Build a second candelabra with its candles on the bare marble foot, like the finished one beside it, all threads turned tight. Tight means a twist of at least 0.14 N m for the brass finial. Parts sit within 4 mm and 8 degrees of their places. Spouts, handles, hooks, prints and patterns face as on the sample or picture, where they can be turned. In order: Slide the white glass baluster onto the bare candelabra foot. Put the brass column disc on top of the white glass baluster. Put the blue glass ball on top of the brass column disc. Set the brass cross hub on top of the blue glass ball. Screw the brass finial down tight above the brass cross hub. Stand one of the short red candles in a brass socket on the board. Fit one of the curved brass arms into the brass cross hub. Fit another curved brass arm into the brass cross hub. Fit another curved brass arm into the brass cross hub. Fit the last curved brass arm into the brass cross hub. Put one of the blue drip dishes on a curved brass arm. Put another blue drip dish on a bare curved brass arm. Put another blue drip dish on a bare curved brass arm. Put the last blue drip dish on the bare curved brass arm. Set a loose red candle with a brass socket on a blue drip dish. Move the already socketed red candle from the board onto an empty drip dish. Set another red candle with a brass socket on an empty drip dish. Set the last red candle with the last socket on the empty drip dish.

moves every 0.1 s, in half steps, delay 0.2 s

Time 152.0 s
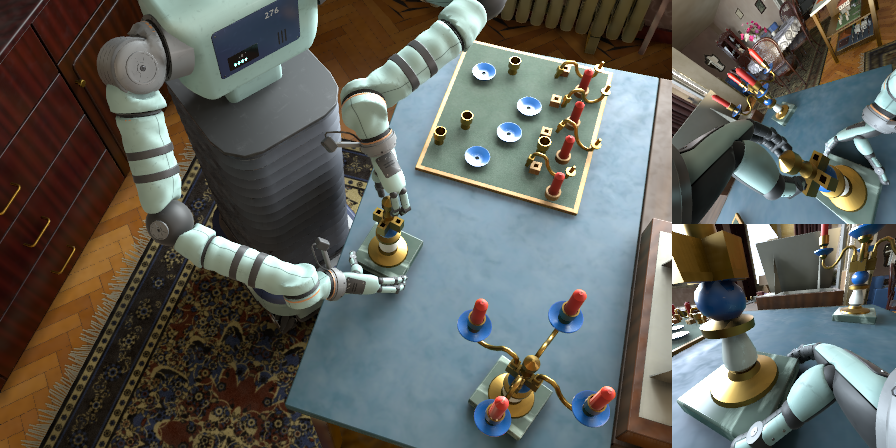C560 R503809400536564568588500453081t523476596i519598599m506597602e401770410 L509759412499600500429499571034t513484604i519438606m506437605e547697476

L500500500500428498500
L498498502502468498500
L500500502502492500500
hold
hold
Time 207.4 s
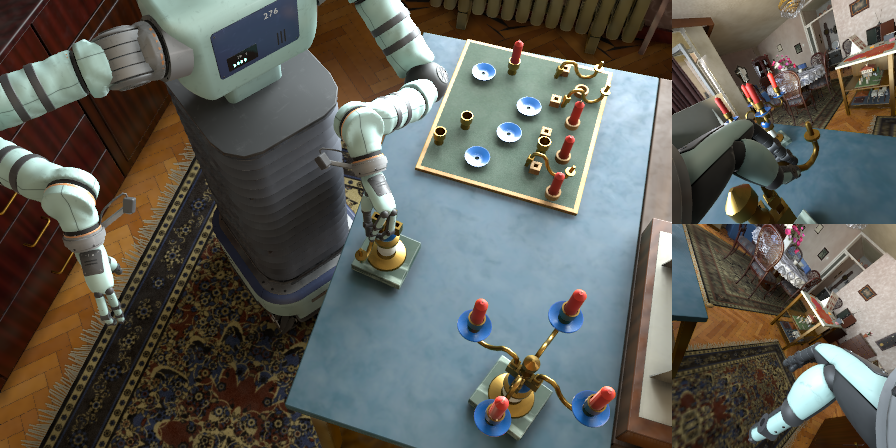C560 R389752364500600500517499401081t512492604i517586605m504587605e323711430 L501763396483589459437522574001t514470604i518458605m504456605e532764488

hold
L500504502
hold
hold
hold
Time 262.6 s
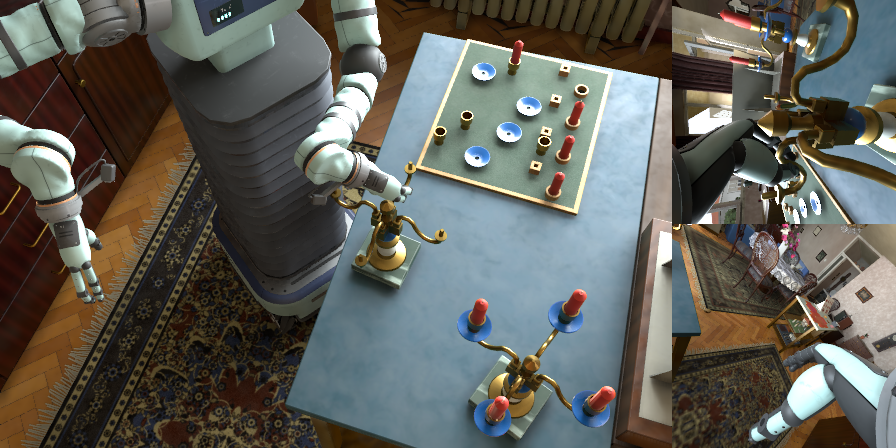C560 R389729364500600499517499401081t512492604i517586605m504587605e323686429 L514765421535582545415508552001t513469605i518452606m503459604e498746485

Lt500502500i500498500m500497500
Lt500503500i500497500m500497500
Lt500506499i500494499m500491500
Lt500507500i500493500m500488501
Lt500505500i500496500
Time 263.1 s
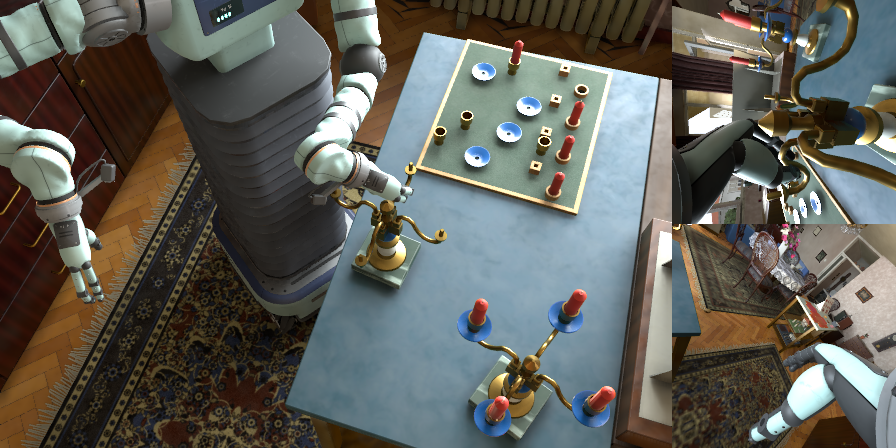C560 R389729364500600499517499401081t512492604i517586605m504587605e323686429 L514765421535582545415508552008t513472605i518448606m503455604e498746485

hold
hold
Lm500499500
L500500502
L496492497
L492480490
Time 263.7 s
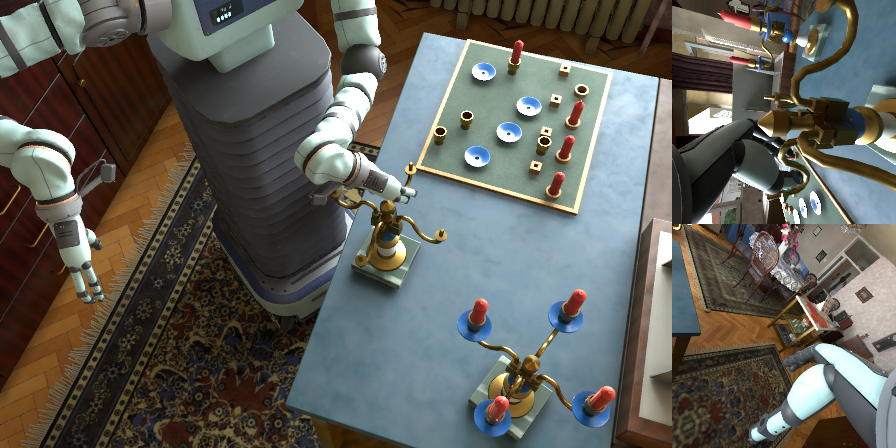C560 R389729364500600499517499401081t512492604i517586605m504587605e323686429 L514765421535582545415508552020t512477605i518444606m503444605e498746484

L488466486
L486458485
L491464492
L496480497
L500494502
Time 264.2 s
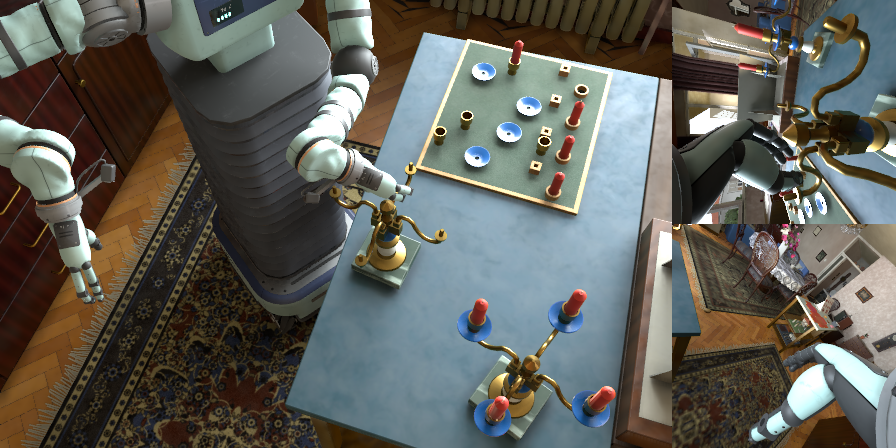C560 R389729364500600500517499401081t512492604i517586605m504587605e323686429 L511756417535582545415508552021t512477605i518444606m503444605e493742480

hold
hold
hold
L508490512498502502500
L521478522495506505500
L537480541490514508500
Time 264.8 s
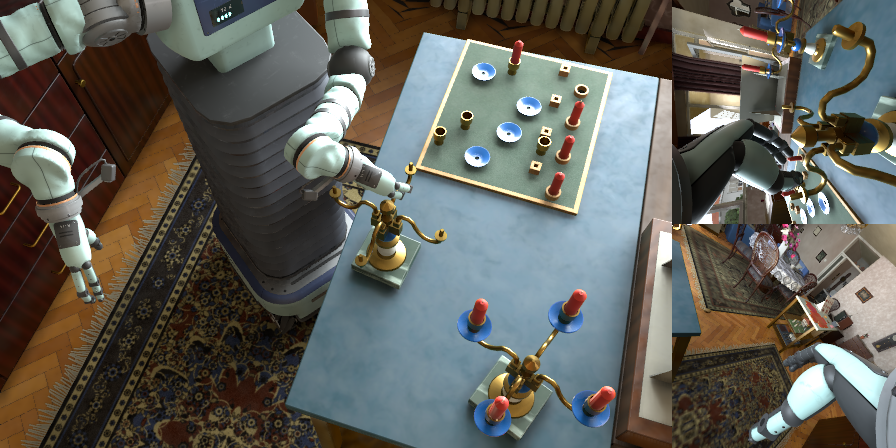C560 R389729364500600499517499401081t512492604i517586605m504587605e323686429 L511755418535582544415508553021t512477605i518444606m503444605e493743480

L554486560486522512500
L567494571485524516500
L570498575485526516500
L570502575487526518500
L570506575487526518500e594502600
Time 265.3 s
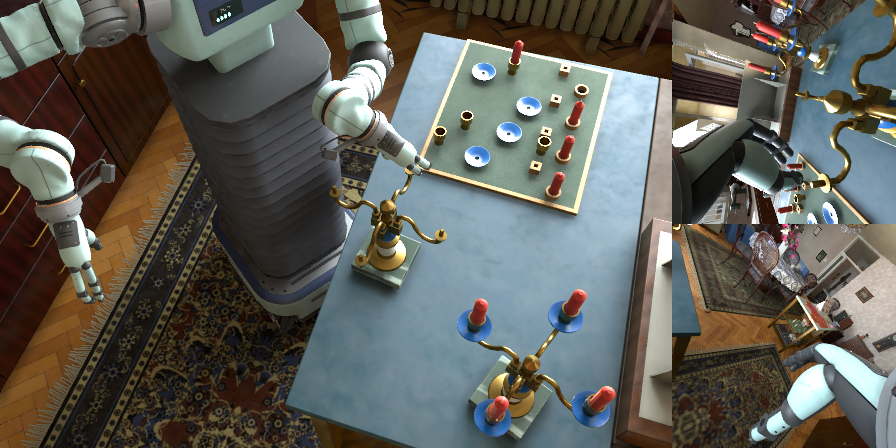C560 R389728364500600499517499401081t512492604i517586605m504587605e323686429 L524751431532590528425506566021t512477605i518444606m503444605e510752498

L570508573489526518500e600486611
L572512574490526521500
L572520574490526521500
L568530573490524521500
L563544568490522521500
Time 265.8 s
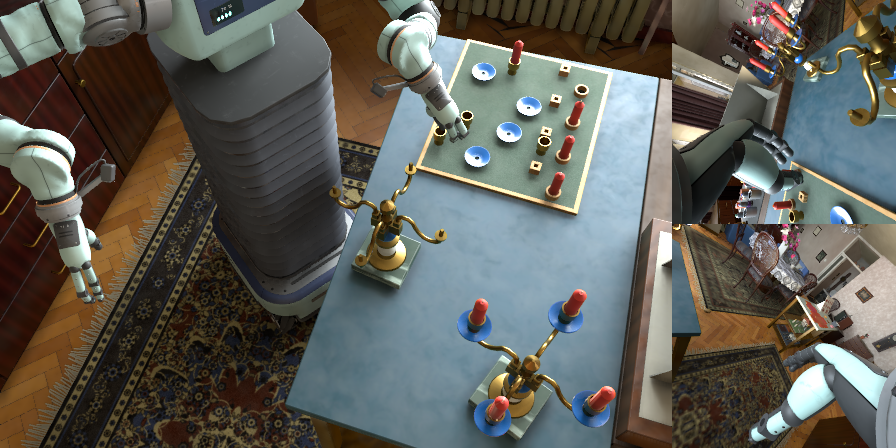C560 R389729364500600500517499401081t512492604i517586605m504587605e322686429 L543753450520597510444503583021t513477605i518444606m503444605e535748532

L558556561493522519500e498482603
L552570552493518515500
L541584542496514511500
L529592529496512510500
L521596520497508506500
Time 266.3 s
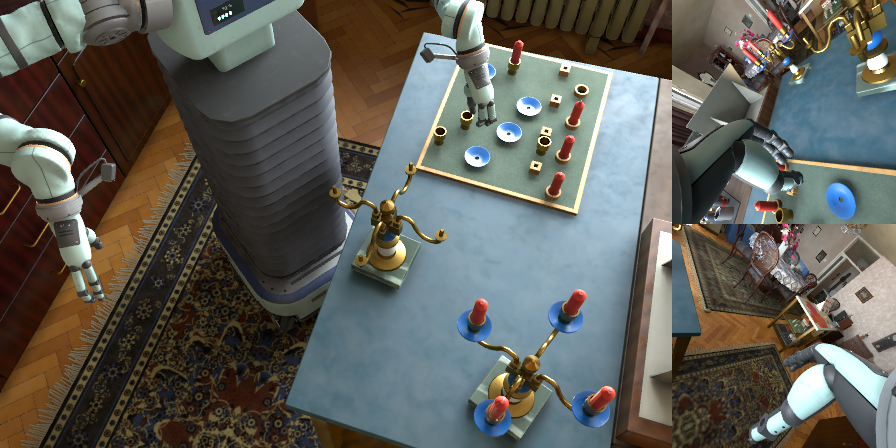C560 R389728365500600499517499401081t512492604i517586605m504587605e322686429 L558768466504600501461501592021t512477605i518444606m503444605e533745558

L512594512500504502500
L505588507500502502500e472522495
L501568504
L500546502
L498524502
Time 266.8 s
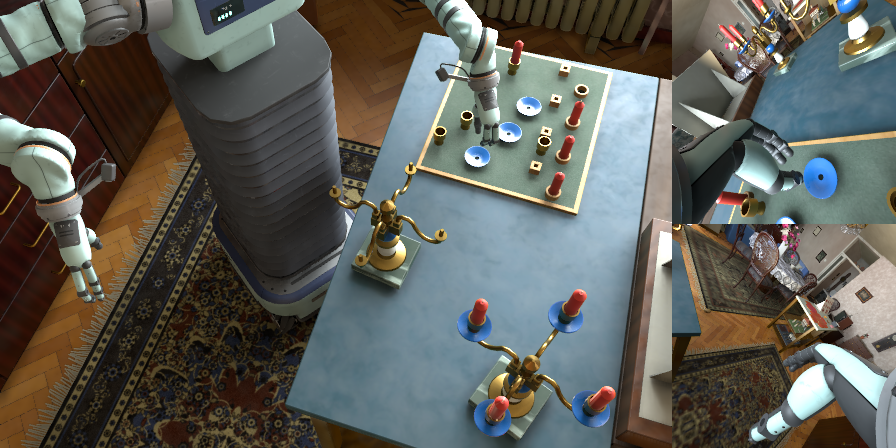C560 R389728364500600499517499401081t512492604i517586605m504587605e323686429 L562792470499600500466500594021t512477605i518444606m503444605e526749559

hold
hold
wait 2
Lt500503500i500495501m500498500
Lt500513501i500484502m500489502
Lt500525501i501475501m501478502
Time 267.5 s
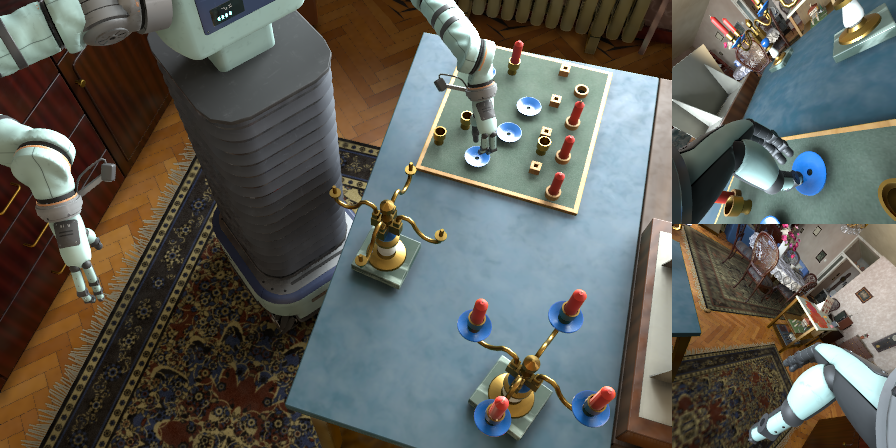C560 R389728364500600499517499401081t512492604i517586605m504587605e323686429 L562796470500600500466500594021t512477605i518444606m503444605e525750559

Lt500529498i502475498m502471500
Lt500522497i502481496m502476498
L502504500i501490497
hold
L500502502
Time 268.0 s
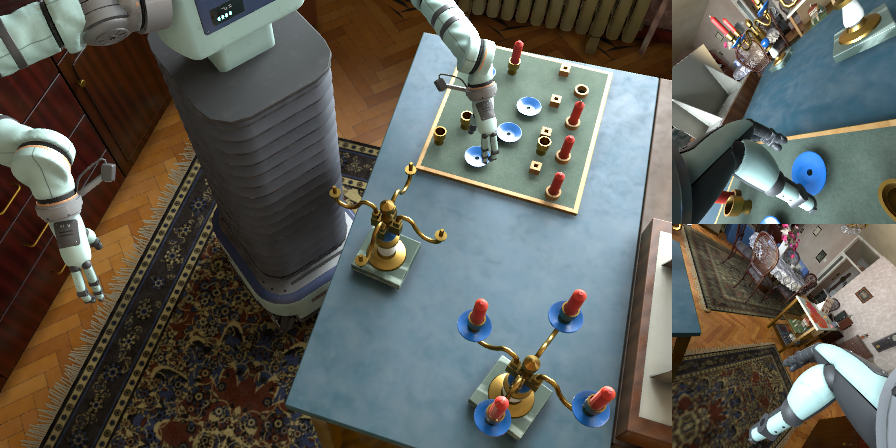C560 R389728364500600499517499401081t512492604i517586605m504587605e323686429 L562796470500600500466500594080t512508604i520416606m505414606e525750559

Lt500497501i500502500m500503500
Lt500496501i500505500m500505500
Li500504500m500505500
Lt500495500i500500499m500505500
Lt500494500i500498498m500505500
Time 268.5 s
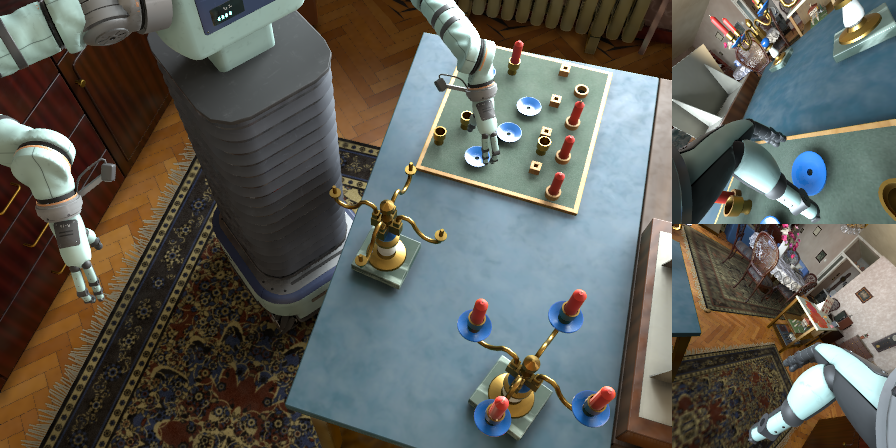C560 R389728364500600499517499401081t512492604i517586605m504587605e323686429 L562796470500600500466500594079t512507604i520419607m505414605e525750559

Li500497498
Li500494498m500501500
Lt500494501i500497499m500503500
Lt501500500i501497498m500501500
Lt500501500i501498498
hold
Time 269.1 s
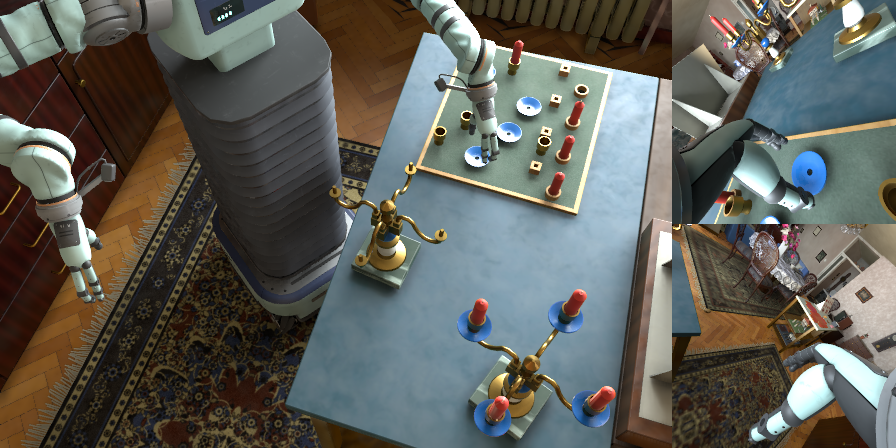C560 R389728364500600499517499401081t512492604i517586605m504587605e323686429 L562796470500600500466500594065t513498605i519420607m505421605e525750559

hold
L500514500t500499500i500498499
L498528500500502498500t500501500i500502500
L498536500
L500538500t500501500
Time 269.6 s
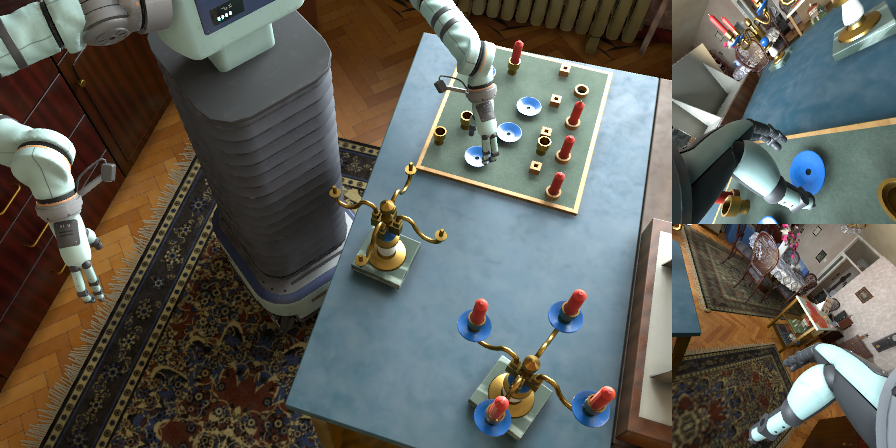C560 R389728364500600499517499401081t512492604i517586605m504587605e323686429 L562799470500600500467500594069t513500605i520418605m505420605e525751558

L502532500
L500524502
L500514502
hold
hold
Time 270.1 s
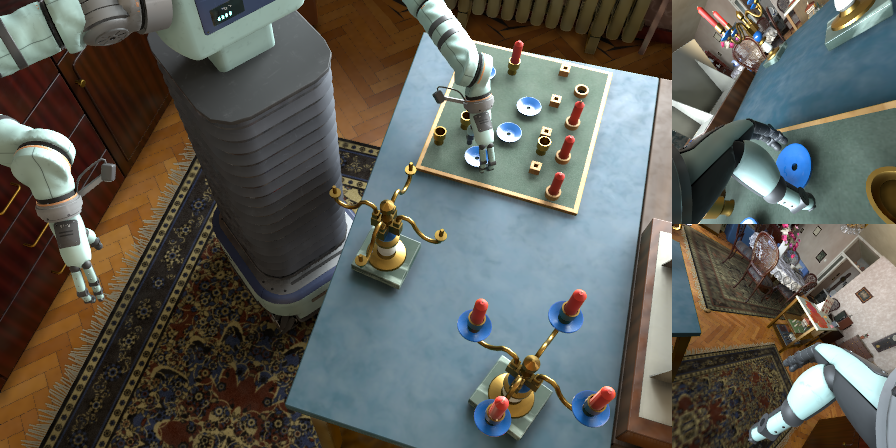C560 R389728364500600499517499401081t512492604i517586605m504587605e323686429 L562806470500600500467500594069t512501605i520420605m505420605e523752557

hold
Lt500495500i500505500m500505500
hold
Li500505500m500505500
Lt500496500i500505500m500505500
Lt500495500i500505500m500505500
Li500505500m500505500
Lt500499500i500505500m500505500
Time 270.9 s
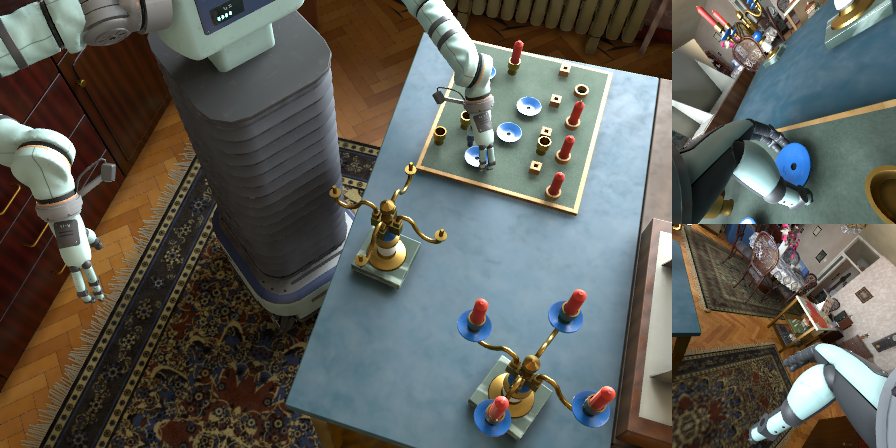C560 R389728364500600499517499401081t512492604i517586605m504587605e323686429 L562806470500600500467500594056t513496605i520427605m505427605e523752557

Lt500498500i500501500m500501500
Lt500495500i500501500
Lt500493500m500501500
Lt500494500
Li499502500
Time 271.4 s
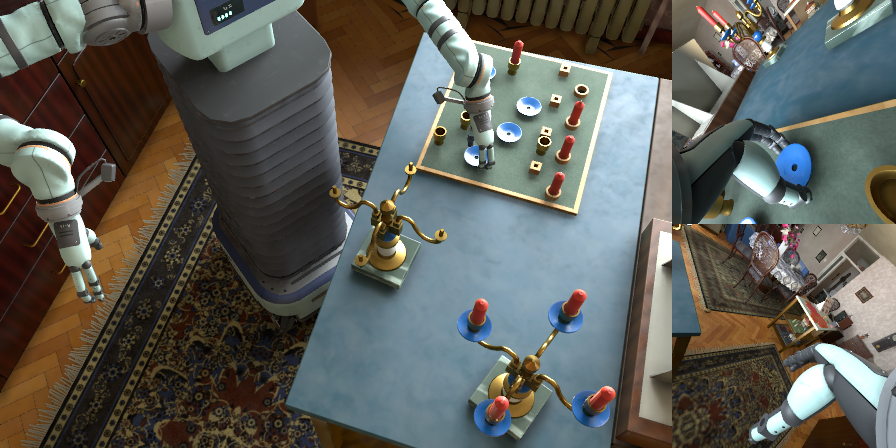C560 R389728364500600499517499401081t512492604i517586605m504587605e323686429 L562806470500600500467500594053t513494604i520429605m505429605e523752557

L500492500
L500474500
L500450500
L498424500
L495408495e523482510
L490400490
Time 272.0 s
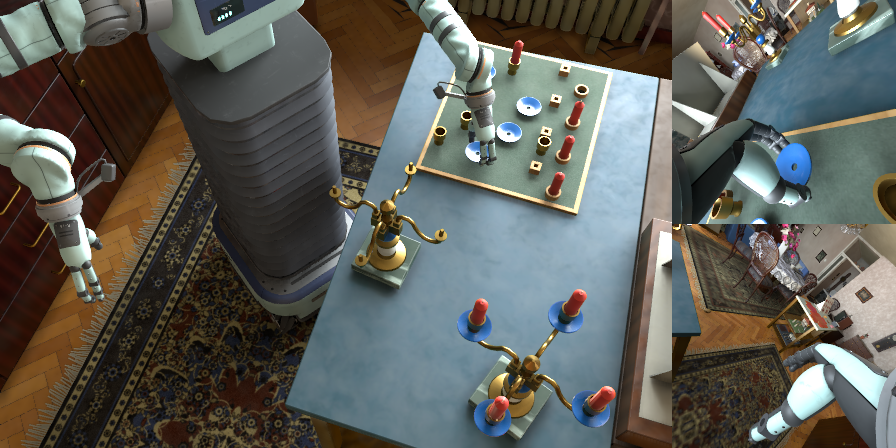C560 R389728364500600499517499401081t512492604i517586605m504587605e323686429 L562797470500600500467500594053t513494604i520429605m505429605e526750559

L485400481
L477402472
L468410460
L460420450e539484442
L453430441e535488427
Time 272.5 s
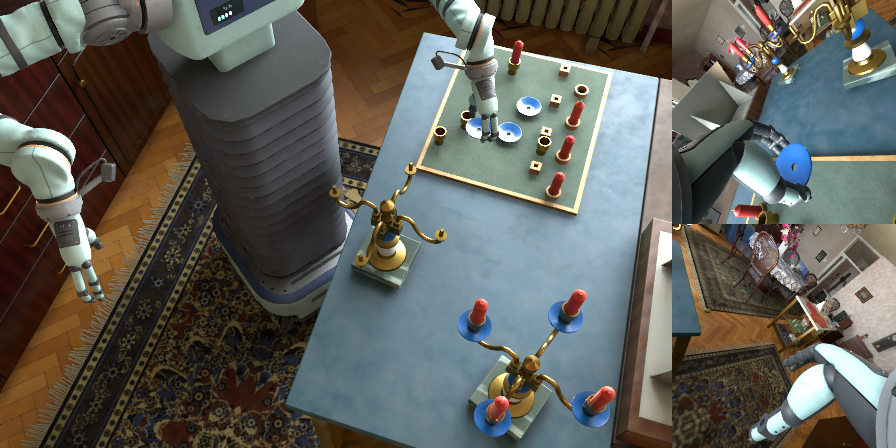C560 R389728365500600499517499401081t512492604i517586605m504587605e323686429 L557770464501600500467500594053t513494604i520429605m505429606e536744554

L447442432502502500500e531488414
L440456425
L436470422
L435478420500502500500
L435482420e488494396
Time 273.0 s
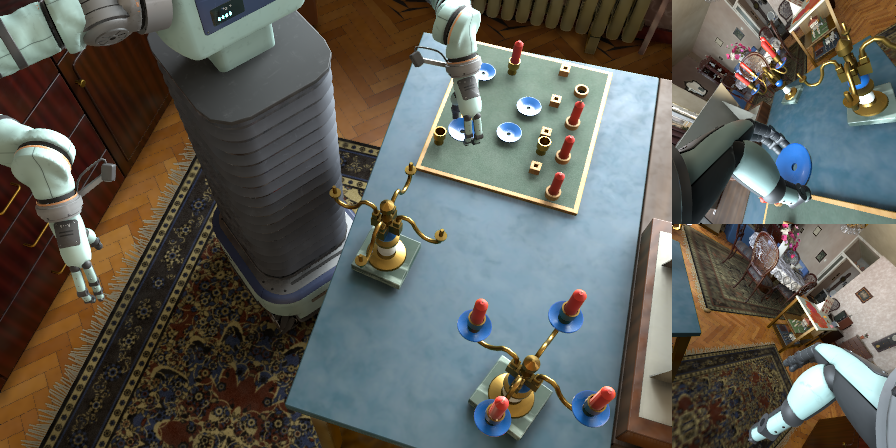C560 R389728364500600499517499401081t512492604i517586605m504587605e323686429 L543753446501600501467499594053t513494604i520429605m505429606e542742531

L435484420500500500500e477494397
L435484420500500500500
L435482420500502500500
L435482420500502500500
L437484420
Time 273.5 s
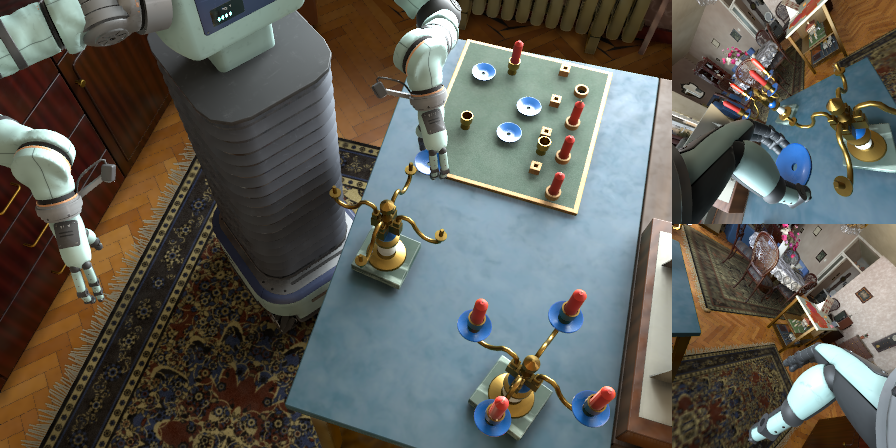C560 R389729364500600499517499401081t512492604i517586605m504587605e322686429 L525748422501600503468498595053t513494604i520429605m505429606e536739503

L437486420500502500500
L435490420
L433494417e469442423
L435504422500502500500e484424430
L444516427e480424438
